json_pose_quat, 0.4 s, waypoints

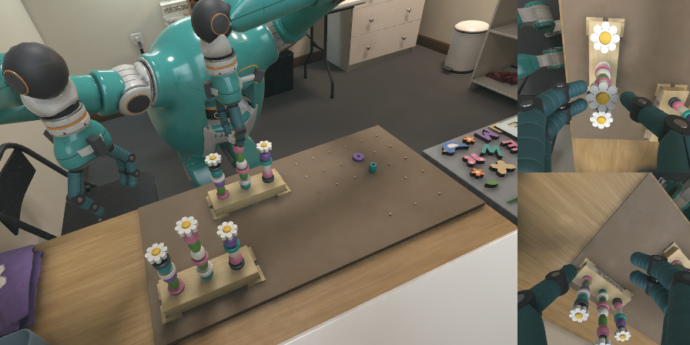R 401 -382 215, -1 1 -100, -54 84 1, 60, tips 0 -39 145, 12 38 147, -12 38 146. L 383 -108 207, 0 0 -100, 98 -22 0, 36, tips 0 27 145, 12 -26 146, -12 -26 146. Base. Camera 909 -345 581, -67 35 -65, 55 83 -12
{"right": {"position": [0.401, -0.382, 0.215], "rotation": [0.003, 0.281, -0.960, -0.005], "gripper": 0.060, "thumb": [0.000, -0.039, 0.145], "index": [0.012, 0.038, 0.147], "middle": [-0.012, 0.038, 0.146]}, "left": {"position": [0.383, -0.108, 0.207], "rotation": [0.000, -0.780, -0.626, -0.003], "gripper": 0.036, "thumb": [0.000, 0.027, 0.145], "index": [0.012, -0.026, 0.146], "middle": [-0.012, -0.026, 0.146]}, "base": [0.000, 0.000, 0.000]}

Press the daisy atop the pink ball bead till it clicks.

{"right": {"middle": [-0.012, 0.038, 0.147]}, "left": {"position": [0.383, -0.108, 0.220], "gripper": 0.025, "thumb": [0.000, 0.021, 0.145], "index": [0.012, -0.021, 0.146], "middle": [-0.012, -0.021, 0.146]}}
